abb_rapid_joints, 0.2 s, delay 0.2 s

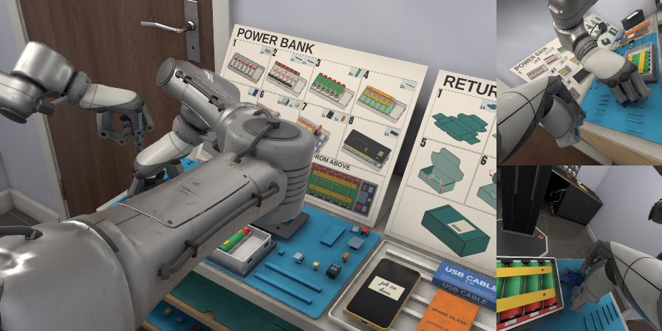R joints 80 12 -72 65 117 -80 -81, 575 134 16, -2 1 -100, -81 59 2, 16, tips 16 28 122, 17 73 124, 7 47 80, -11 43 71. L joints 65 80 -87 120 41 -17 46, 630 246 82, 19 -17 -97, -72 65 -26, 0, tips 22 -47 87, 19 -51 134, 6 -47 80, -11 -43 72. Torso joints 650. Base. Camera 65 -489 604, 66 53 -53, 63 -78 0
T_ROB_R: MoveAbsJ [80.2,12.2,-71.5,64.8,116.9,-79.6,-81.4], vmax, fine, tool0;
T_ROB_R: g_MoveTo 16.1;
T_ROB_R: Set_thumb [15.9,27.6,122.4];
T_ROB_R: Set_index [17.5,73.2,124.1];
T_ROB_R: Set_middle [7.0,46.6,80.2];
T_ROB_R: Set_ring [-11.0,43.2,71.0];
T_ROB_L: MoveAbsJ [64.7,80.0,-87.0,119.5,41.2,-16.7,45.7], vmax, fine, tool0;
T_ROB_L: g_MoveTo 0.0;
T_ROB_L: Set_thumb [22.4,-47.3,86.7];
T_ROB_L: Set_index [18.7,-50.5,134.1];
T_ROB_L: Set_middle [6.3,-46.8,80.1];
T_ROB_L: Set_ring [-10.6,-43.4,71.6];
Set_torso [649.6];
Set_base [0.0,0.0,0.0];

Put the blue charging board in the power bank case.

T_ROB_R: MoveAbsJ [80.0,11.9,-71.6,64.4,116.7,-79.5,-81.7], vmax, fine, tool0;
T_ROB_R: g_MoveTo 10.3;
T_ROB_R: Set_thumb [16.9,32.6,122.4];
T_ROB_R: Set_index [18.5,68.2,124.1];
T_ROB_R: Set_middle [7.0,46.6,80.3];
T_ROB_R: Set_ring [-11.0,43.2,71.1];
T_ROB_L: Set_thumb [22.4,-47.4,87.0];
T_ROB_L: Set_index [18.9,-51.5,134.4];
T_ROB_L: Set_middle [6.3,-46.8,80.0];
T_ROB_L: Set_ring [-10.6,-43.4,71.5];
Set_base [0.0,-0.1,0.0];
